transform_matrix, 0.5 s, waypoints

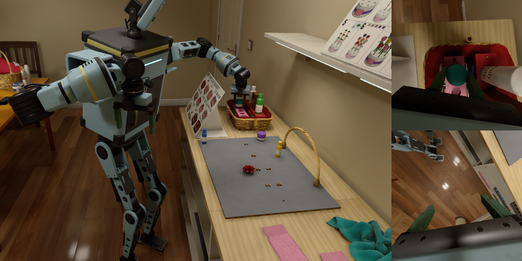R 297 -364 1140, 0 0 -100, 99 17 0, 110. L 352 621 930, -13 40 -91, 95 30 0, 45. Base. Camera 866 -1081 1576, -39 81 -44, 90 44 3
right matrix: -0.166 0.986 0.001 0.297 0.986 0.166 0.002 -0.364 0.001 0.001 -1.000 1.140; gripper: 0.110
left matrix: -0.271 0.954 -0.130 0.352 0.867 0.300 0.399 0.621 0.419 -0.005 -0.908 0.930; gripper: 0.045
base: 0.000 0.000 0.000

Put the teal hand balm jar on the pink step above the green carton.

right matrix: -0.166 0.986 0.001 0.297 0.986 0.166 0.002 -0.364 0.002 0.001 -1.000 1.140
left matrix: -0.271 0.954 -0.129 0.353 0.867 0.300 0.399 0.619 0.419 -0.003 -0.908 0.924; gripper: 0.042
